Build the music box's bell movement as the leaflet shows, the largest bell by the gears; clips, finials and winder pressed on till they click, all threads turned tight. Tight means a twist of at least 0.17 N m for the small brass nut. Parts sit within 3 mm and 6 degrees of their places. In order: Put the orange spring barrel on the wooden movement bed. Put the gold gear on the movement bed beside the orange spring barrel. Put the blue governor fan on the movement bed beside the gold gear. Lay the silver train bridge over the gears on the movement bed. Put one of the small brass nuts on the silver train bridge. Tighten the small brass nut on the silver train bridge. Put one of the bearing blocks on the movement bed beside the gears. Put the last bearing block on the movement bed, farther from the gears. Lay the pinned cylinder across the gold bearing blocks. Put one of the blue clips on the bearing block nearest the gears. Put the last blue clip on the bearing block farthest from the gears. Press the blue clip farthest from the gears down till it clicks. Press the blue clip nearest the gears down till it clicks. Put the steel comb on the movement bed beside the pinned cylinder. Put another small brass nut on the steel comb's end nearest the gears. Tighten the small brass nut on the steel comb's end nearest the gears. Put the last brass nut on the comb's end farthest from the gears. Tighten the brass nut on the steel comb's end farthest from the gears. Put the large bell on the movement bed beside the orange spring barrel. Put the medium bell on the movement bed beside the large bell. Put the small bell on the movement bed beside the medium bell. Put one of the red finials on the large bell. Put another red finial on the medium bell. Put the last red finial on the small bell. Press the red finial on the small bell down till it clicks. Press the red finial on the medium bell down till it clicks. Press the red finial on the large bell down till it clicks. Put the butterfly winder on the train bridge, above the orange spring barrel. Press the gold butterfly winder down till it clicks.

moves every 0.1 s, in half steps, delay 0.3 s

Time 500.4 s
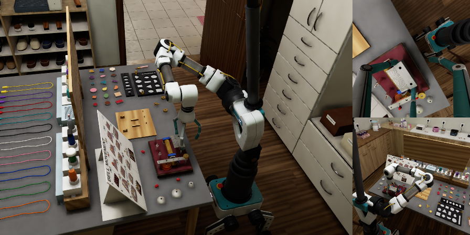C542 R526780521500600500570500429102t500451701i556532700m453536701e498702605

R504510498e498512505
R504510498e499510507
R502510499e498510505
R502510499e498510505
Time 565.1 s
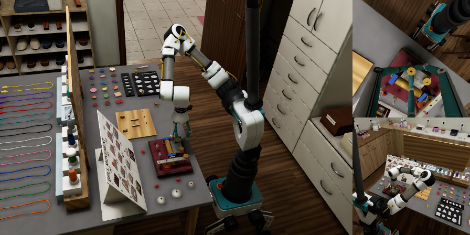C542 R519786526500600499536499407018t500485699i513508699m486508699e511684610

Rt500504499i494496498m506496498
R502498499500498500500t500501500i500500501m500500501
R502498499500496500500t500499500i501501500m499500500
R502498499500492500500t500498500i501501500m499501500
R503498497500492500500t500498500i502501499m498501499
R503498497503494501500t500497500
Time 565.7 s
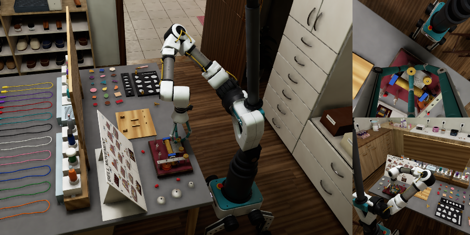C542 R519786526501600499535499406020t500484699i514508699m486509699e511684610

R505498496503474501500t500498500i502501500
R504498498502432504500t500498500i502501500m498501500
R504498498501394502500m498501501
R502498499499374503500t500498500i502501500e478542516
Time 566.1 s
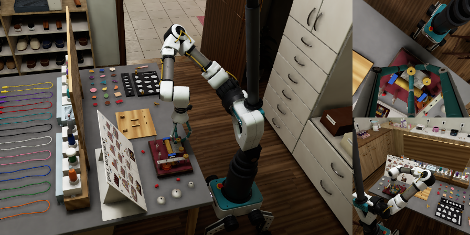C542 R519786526501600499539499408026t500481699i516510699m483510698e510684610

R502498499499368503500
R502498499499364503500
R504498498499364503500e484540513
R501498497501364502500
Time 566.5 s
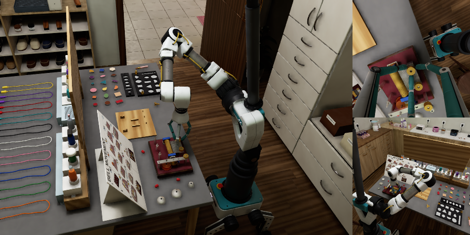C542 R519786526500600499585500447030t500479699i518511699m481511699e507689610

R502498499499364503500
R502498499499364503500e487540510
R502500499499366503500
R501498497499366503500
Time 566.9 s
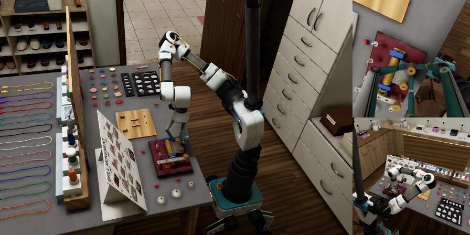C542 R519786526499600498599501515031t500478699i519511699m481511699e504695612

R501498497499364503500e488538512
R502498499501364502500
R504498498501364502500
R504498498501364502500e488534503
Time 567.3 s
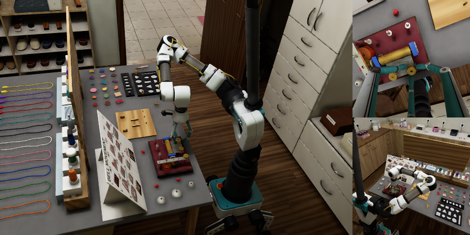C542 R519786525500600497549503587031t500478699i519511699m481511699e502702613

R501498497498364501500
R501498497498364501500e492530506
R504498498499366503500
R503498497499366503500e492526501
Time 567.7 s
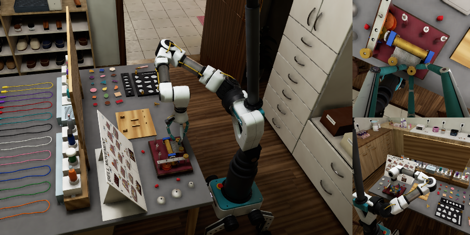C542 R519786525501600498470502595031t500478699i519511699m481511699e499707613

R504498498499364503500
R504498498499364503500
R504500498501364502500e490528498
R502500499501364502500
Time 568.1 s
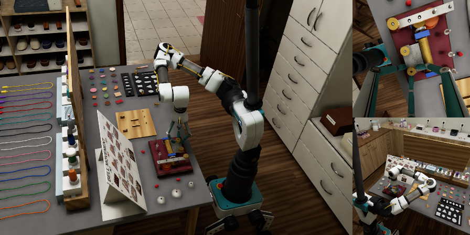C542 R519786525502600498410502544031t500478699i519511699m481511699e497712613

R504498498501364502500e492524497
R504498498498364501500
R504498498498366501500e496524500
R502498499501366502500
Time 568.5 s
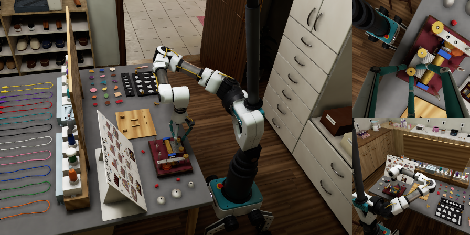C542 R519786525502600499407501464031t500478699i519511699m481511699e496716611

R502498499501390502500
R502498499501432502500
hold
hold
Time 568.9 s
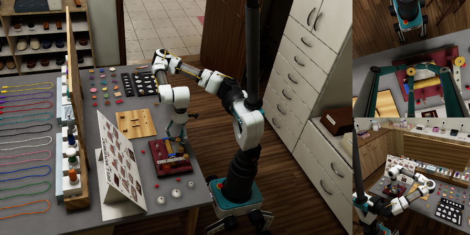C542 R519786526502600500452501412031t500478699i519511699m481511699e494720610

R504498498500498500500
hold
hold
R504498498500502500500t500501500i498499500m502499500
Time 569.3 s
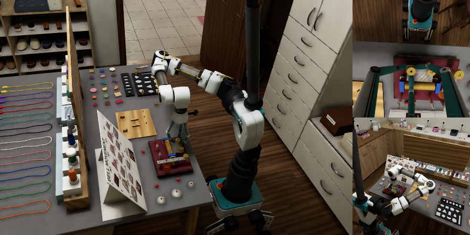C542 R519786526501600500480500402031t500478699i519511699m481511699e494722610

R503498497500504500500t500504500i497498500m504498500
R504498498500506500500i497498500m504497500
R502498499500508500500t500504500i497498500m504497500
R502498499500512500500t500504500i497498500m500499500
R502498499500524500500t500502499i496498499m505497498e505496507
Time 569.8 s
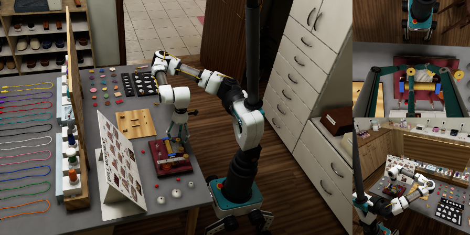C542 R519786525501600500479500402026t500481699i517510699m484510699e494722610

R503498497501558502500t500505498i493496497m509494496
R503496497501594502500t500505498i493496497m510494496e508478508
R504496498503618501500t500507498i491496497m510492496
R502496499502628499500t500508498i490496497m512491496
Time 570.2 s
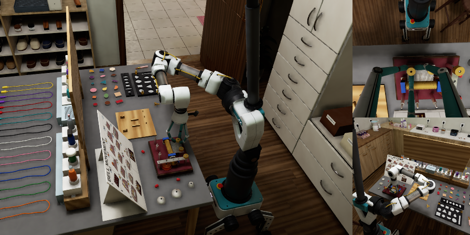C542 R519786526501600500469500405021t500483699i514508699m485509699e494722610

R502496499500632500500e511478511
R504496498500634500500i489496496
R504496498501634502500t500508497i488496496m512490495
R504498498502634499500t500510497i486494495m514488494e509480507
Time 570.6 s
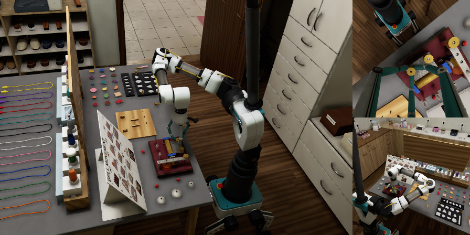C542 R519786525501600501421501438020t500484698i514507698m486510699e495718610

R502496499502634499500t500511496i484493494m517487492
R502496499500634500500t500509497i486494495m514488494e514474512
R502496499501634502500t500510497i484493494m516487493
R504496498501632502500t500509497i486494495m514488494
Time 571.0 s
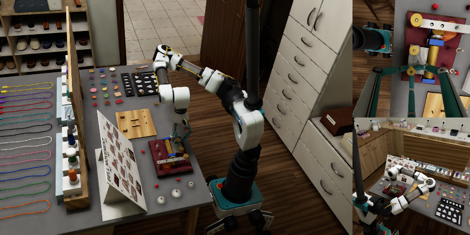C542 R519786525501600500403501523019t500485698i513508698m486509699e496714611

R504496498502632499500t500508498i488495496m512489495e511476506
R504496498502634499500t500507498i489496496m511490495
R504496498502634499500t500508497i486495495m513489494
R504496498501634502500t500510496i484493494m515488493e515470509
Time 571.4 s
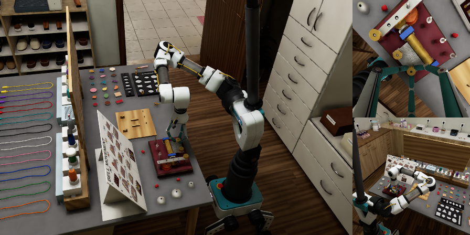C542 R519786525501600500441500580019t500485698i513508698m486509699e498709611

R504496498501634502500t500512496i483492493m517487492
R504496498501634502500
R504496498502632499500m517488493e516470506
R504496498502632499500
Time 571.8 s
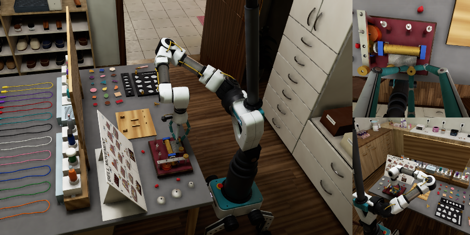C542 R519786526501600500526500597019t500484698i513508699m486508699e500704611

R503496497502634499500t500509497i486494495m514490494
R504496498503634501500t500507498i489495497m511492496e516470502
R504496498501634502500t500509498i487494496m513491495
R504496498501632502500t500511497i485493495m515490494e522464501
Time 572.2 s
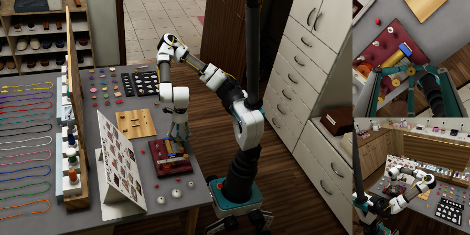C542 R519786526501600500587499549018t500484698i513508698m486508699e502698611

R503496497500632500500t500508498i489496496m511492496
R503496497502634499500t500510497i487495495m513491495
R503496497502634499500t500508498i489496496m511493496e523462497
R502496499502626499500t500509497i489495496m512492495
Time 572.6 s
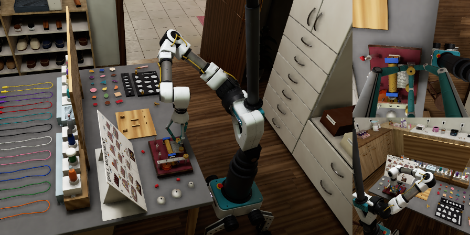C542 R519786526501600500596499472019t500484698i513508699m486508699e505692611

R504496498501590502500t500511497i487494495m514491494
Rt500508497i490496496m511493495
R502496499500516500500
R502496499i490495496
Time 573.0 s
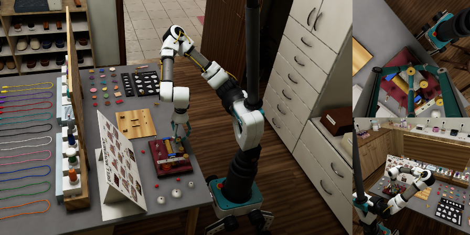C542 R519786526501600500549500413019t500483699i513508699m486508699e509685609

Rm512493496
hold
Rt500504499i495498498m506496498
R504496498500496500500t500501500i500501500m500499500
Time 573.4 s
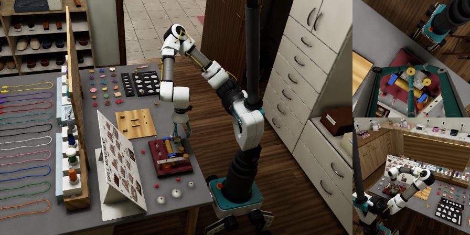C542 R519786526501600500538500407019t500484698i513508699m486508699e511683609

R504496498500494500500t500499500i501500500m499500500
R504496498500492500500t500498500i501501500m499501500
R502498499501494502500t500498500i502501500m499501500
R502498499501496502500
R502498499499474503500m499501500
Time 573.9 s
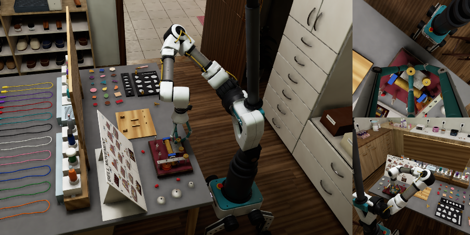C542 R519786526501600500539499408022t500482699i514509699m484508700e510684609

R502498499499432503500t500499500i502501500m498501499
R502498499498394501500i502501501m498501500e481538517
R502500499500374500500t500498501i502501501
R501498497500368500500
